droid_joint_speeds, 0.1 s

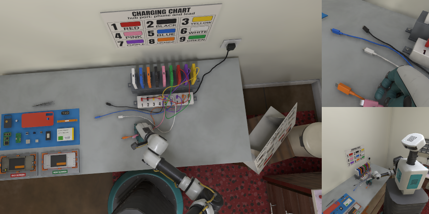R joints -24 33 110 27 -46 50, 350 -328 820, 9 45 -89, 88 -46 -14, 5, tips 17 32 106, 18 61 108, 7 44 69, -10 42 60, -22 40 54. Torso joints 430. Base. Camera 206 -383 2091, 13 -11 -99, -69 -72 -1

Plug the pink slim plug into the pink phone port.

[-0.15, -0.32, -0.08, -0.74, 0.52, 0.32, 0.95, 0.000, 0.000, 0.000, 0.000, 0.000, 0.000, 0.000, 0.000, 0.000, 0.000, -0.008, 0.018, 0.000, 0.001, 0.016, 0.000, 0.000, 0.000, 0.00]
